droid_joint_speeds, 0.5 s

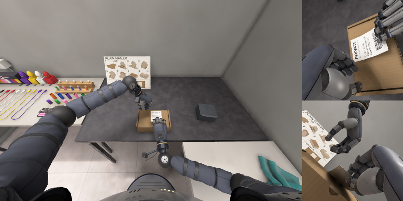R joints 11 26 -72 105 96 65 -90, 462 -33 106, 88 -1 -47, 46 21 86, 0, tips 15 40 124, 21 55 125, 4 51 125, -13 48 122, -28 50 109. L joints 63 26 -70 88 72 -73 -15, 537 49 142, -8 21 -97, -32 92 23, 21, tips 15 -29 125, 21 -65 126, 4 -65 126, -13 -66 122, -28 -68 110. Torso joints 813. Base. Head 0 48. Camera 129 1 673, 67 0 -74, 0 -100 0

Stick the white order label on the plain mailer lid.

[-0.01, 0.01, 0.00, 0.01, -0.01, 0.00, 0.00, 1.00, 0.000, 0.000, 0.000, 0.000, 0.000, 0.000, 0.000, 0.000, 0.000, 0.000, 0.000, 0.000, 0.000, 0.000, 0.000, -0.03, -0.20, -0.06, -0.10, -0.12, 0.04, 0.11, 0.78, 0.000, 0.000, 0.000, 0.000, -0.002, 0.000, 0.000, 0.000, 0.000, 0.000, 0.000, 0.000, 0.000, 0.000, 0.000, 0.000, 0.000, 0.000, 0.000, 0.00, 0.00]
